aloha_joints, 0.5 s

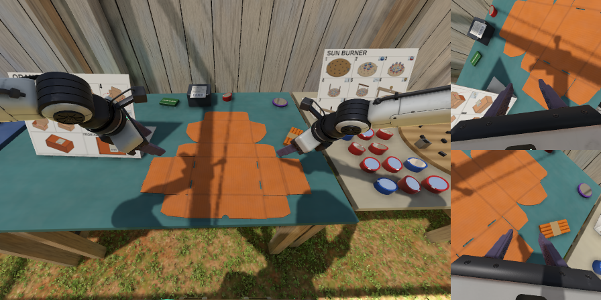R joints 119 44 -143 107 74 -31 34, 558 -229 69, 47 17 -87, 56 -81 15, 70. L joints 118 56 -121 123 72 -59 20, 506 221 147, 49 -9 -86, -70 -62 -34, 70. Torso joints 361. Base. Head 0 48. Camera 149 0 508, 67 0 -74, 0 -100 0
[2.056, 0.980, -2.119, 2.140, 1.250, -1.022, 0.341, 0.55, 2.077, 0.763, -2.499, 1.872, 1.298, -0.544, 0.597, 0.55, 0.361, 0.000, 0.000, 0.000, -0.001, 0.838]

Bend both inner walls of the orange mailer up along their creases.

[1.982, 0.852, -2.084, 1.779, 1.732, -1.246, 0.649, 0.55, 1.991, 0.841, -2.168, 1.750, 1.780, -1.149, 0.690, 0.55, 0.360, 0.000, 0.000, 0.000, -0.002, 0.836]
